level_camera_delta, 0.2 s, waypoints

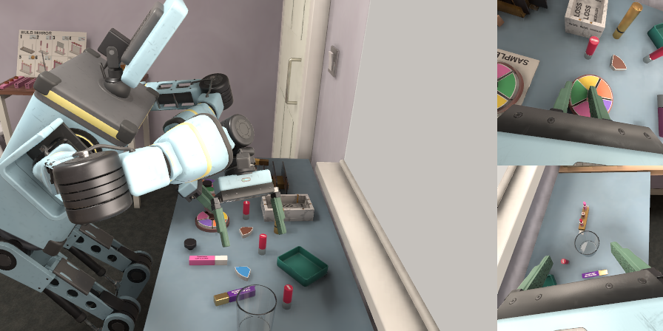R 30 469 644, 25 76 -59, -92 0 -39, 110. L -80 626 999, 64 77 6, 8 1 -100, 31. Base. Camera 1450, 2 44 90, 100 -4 0

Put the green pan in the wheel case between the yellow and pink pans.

R500500500 L500511501500500500497 B500500500
